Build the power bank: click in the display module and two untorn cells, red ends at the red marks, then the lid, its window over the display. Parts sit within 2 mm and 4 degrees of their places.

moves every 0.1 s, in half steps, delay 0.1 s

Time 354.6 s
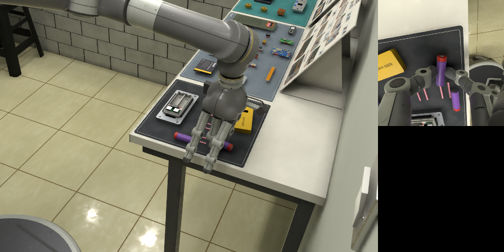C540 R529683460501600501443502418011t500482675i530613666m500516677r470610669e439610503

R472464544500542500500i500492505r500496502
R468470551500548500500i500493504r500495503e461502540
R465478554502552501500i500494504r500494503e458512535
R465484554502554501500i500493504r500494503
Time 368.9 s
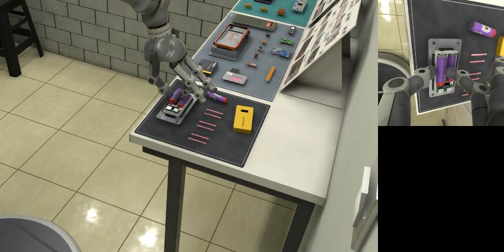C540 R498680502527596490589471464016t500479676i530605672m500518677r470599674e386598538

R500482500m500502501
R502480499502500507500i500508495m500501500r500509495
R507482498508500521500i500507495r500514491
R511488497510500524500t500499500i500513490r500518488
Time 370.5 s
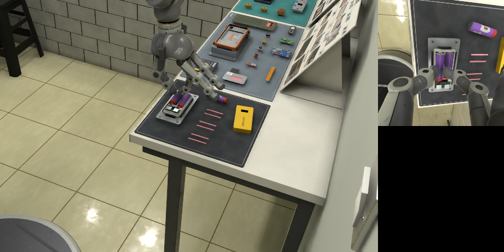C540 R499677502515599494592484463002t500487676i530620661m500512678r470624657e397589537

R500510500t500504500m500495500
R500510500t500503498i500504496m500495497r500499501
R500512500t500504498i500502498m500494497r500496504
R501514498i500501499r500494505
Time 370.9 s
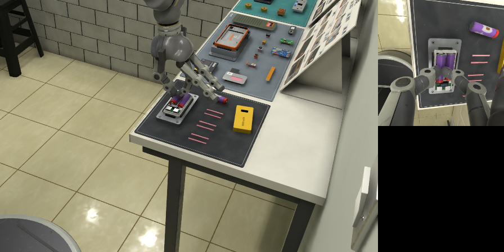C540 R499678502515599494592484463000t500490675i530619662m500510678r470624658e397590537

R501516498499500502500
R500514500i500502498
Ri500502498r500497502
hold
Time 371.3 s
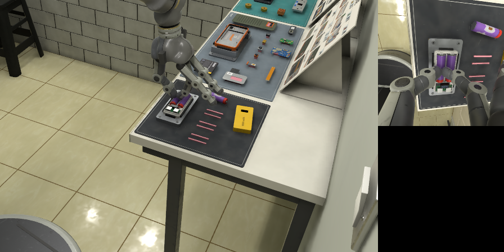C540 R499680502515599494592484463000t500490675i530616665m500510678r470618663e397591536

hold
R505494497502498501500t500501500i500503498m500496499
R516478494506498500500t500499500i500501499m500499500r500501499
R544470484515494498500t500497500i500502498m500503500r500502498e548470485
R568472475523488499500t500488500i500505496m500512500r500505496e587464468
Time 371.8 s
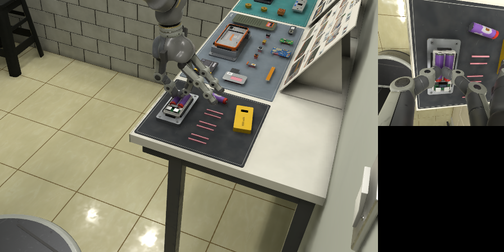C540 R501677501515599498592485464000t500489676i530615665m500510678r470616664e402587535

R585482469528486498500t500481500i500507494m500520500r500506495e611460452
R591492469530488499500t500474500i500507494m500526500r500506496e617466439
R591496469532488499500t500479500r500504497e617478425
R591498469532488499500i500505496e614488413
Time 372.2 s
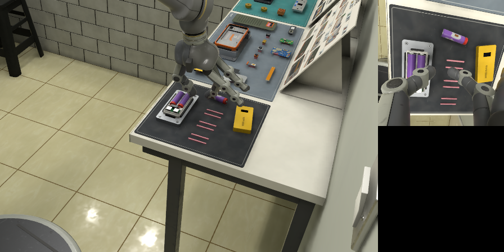C540 R520673495515597519595491471039t500469676i530620661m500531678r470623658e427580521

R589508468532488499500m500504500r500501499e609500401
R586510472532488499500
R575512475528490498500
R561516479521494498500
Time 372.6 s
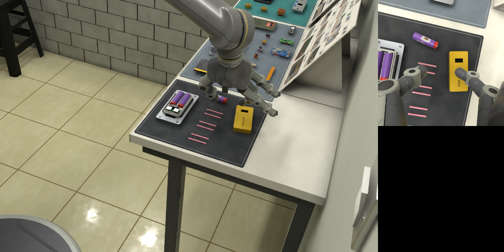C540 R539675489511590542598497479055t500460676i530624658m500538678r470625657e449581499

R540518487515498500500
R521516494508500500500
R508508500505500497500
hold
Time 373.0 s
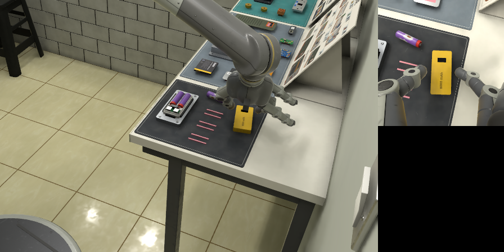C540 R547678487510586550598500482055t500460676i530624657m500538678r470625657e455585488

hold
R498508499500500500500
R500516500e501520498
R500524500500498500500e502524494
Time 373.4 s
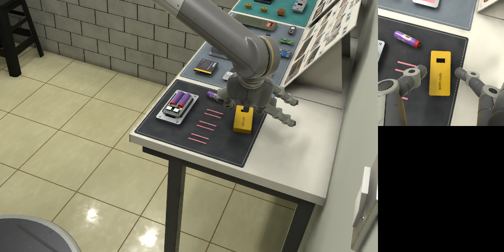C540 R547679487510585551598499482055t500460676i530624657m500538678r470625657e455585489

R500526500
R499522498
R499520498
R500514500
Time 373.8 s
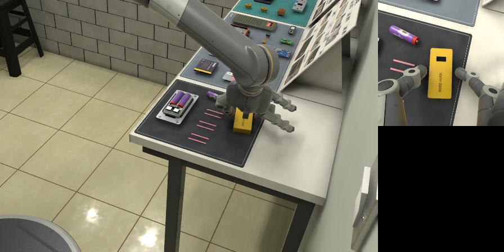C540 R546684487510585551598499483055t500460676i530624657m500538678r470625657e455589487

R499508502
hold
hold
hold
Rt500504500m500495500
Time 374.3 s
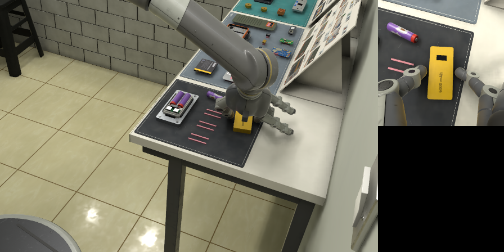C540 R546686486510585551598499483055t500460676i530624657m500538678r470625657e455590487

hold
hold
Rt500505500m500495500
hold
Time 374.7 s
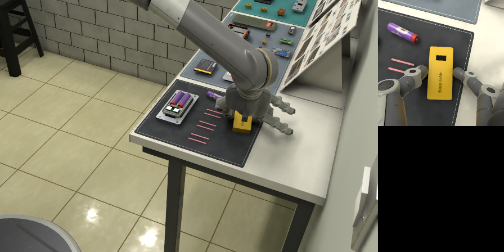C540 R546686487510585551598499483048t500462676i530624657m500533678r470625657e455590487

Rm500496500
Rt500502500r500499501
Rt500504499i500496503m500493498r500494505
R500496500i500493506r500493506
R500482500498502499500t500506499i500493506m500493498r500493506
R493468504498516499500i500492506r500492506
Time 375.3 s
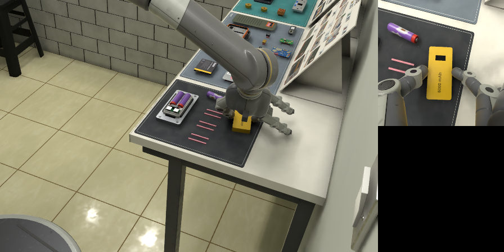C540 R546685486510585551598499483045t500463676i530621660m500531678r470620660e455590487

R479466506500538500500i500492506r500492506e459466573
R468472509500554500500i500492506r500492506e440470595
R464478510500564500500i500492505r500492505e428476599
R464482510500568500500
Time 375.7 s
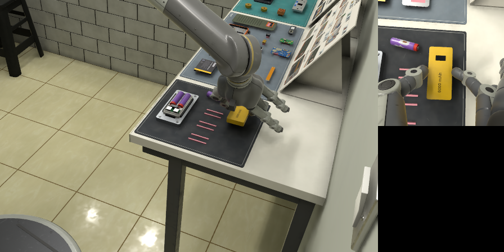C540 R543679487522586547591499458044t500464676i530612667m500531678r470612667e447583500

R464486510500570500500
R465488512498570499500i500495503r500495503
R465492512498570499500e406502574
R467492513498566499500i500495503r500495503
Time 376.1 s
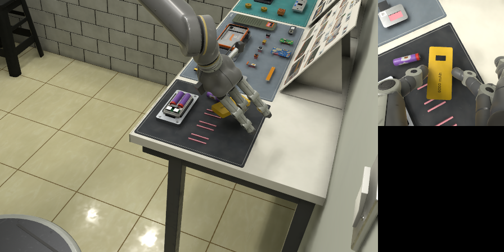C540 R534675490545585526552499414044t500464676i530604672m500531678r470604672e424580524

R469494512498562499500
R472494510500558500500
R474496511500554500500e450482529
R478498510498550501500
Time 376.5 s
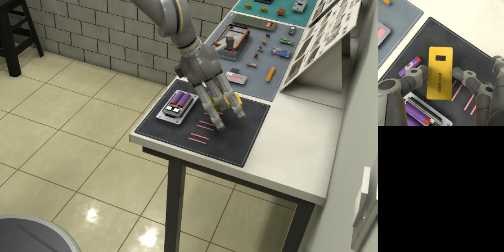C540 R527674491552586504508500400044t500464676i530601674m500531678r470601674e410577532

R480498511498546501500
R480498511498546499500
R482496511498546499500e459534517
R483498509498546501500e454572515
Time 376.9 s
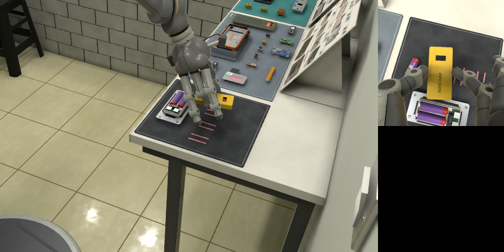C540 R523673492550586488476500403044t500464676i530601674m500531678r470601674e404576535

R480498511498550501500e455596509
R476498510498556499500e466596500
R474500509498560499500e485576493
R472500510499566502500e507544490
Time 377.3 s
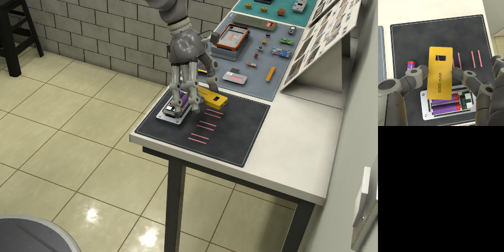C540 R517672494540585467437500423044t500464676i530601674m500531678r470601674e394597536

R472502510499570502500
R472502510499570502500
R472502508499570502500
R472502508499570502500
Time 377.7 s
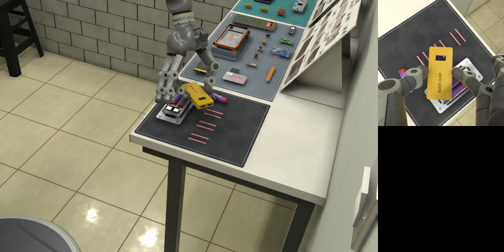C540 R511672496522585453409500459044t500464676i530601674m500531678r470601674e398600534

R473504506499570502500
R473506506499570504500
R474510505501564504500
R478512504501554502500e548504473
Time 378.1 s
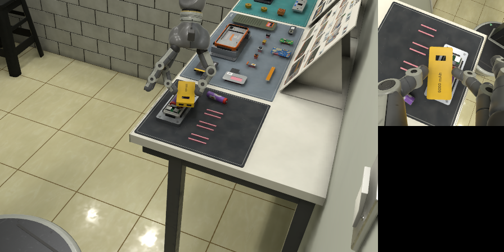C540 R504673498491585448401500517044t500464676i530601674m500531678r470601674e413599528

R487518502501536502500
R494522500
R498518499
R500508500
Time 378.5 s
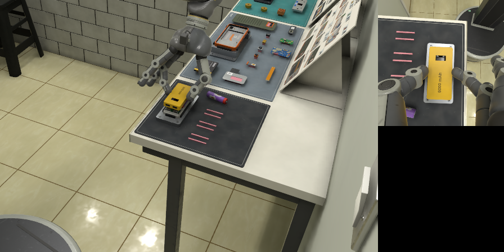C540 R501677499480585452407499537044t500464676i530601674m500531678r470601674e417601525

hold
hold
R500500500
R500502500501502498500
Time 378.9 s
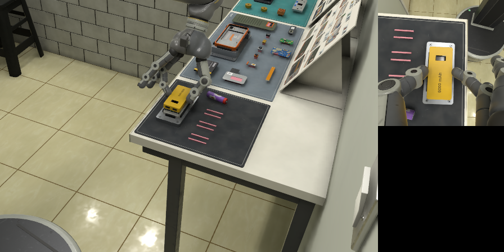C540 R501678499480585452407499537044t500464676i530601674m500531678r470601674e418602525

R501506498
R501508498
R500508500
R498508499
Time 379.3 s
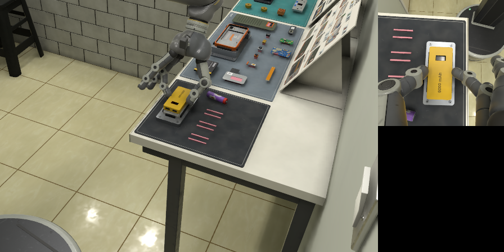C540 R501679498480586452407499538044t500464676i530601674m500531678r470601674e418603525

hold
R500502500
hold
hold
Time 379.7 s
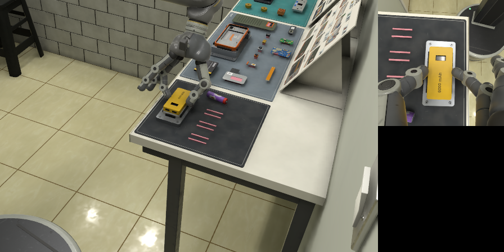C540 R501680498480586452407499538044t500464676i530601674m500531678r470601674e417603525

Rt500504499m500495499
R500498500t500501500m500498500
R500496500t500499500m500501500
R500492500t500498500m500502500
R498488501t500497500m500502500
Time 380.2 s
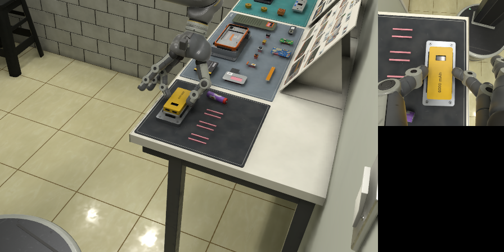C540 R501679498480586452407499538047t500463676i530601674m500533678r470601674e418603525

R498482501
R491482503t500499500i500508495m500503500r500508495
R481486507i500515490r500515490
R471492514i500516489r500516489
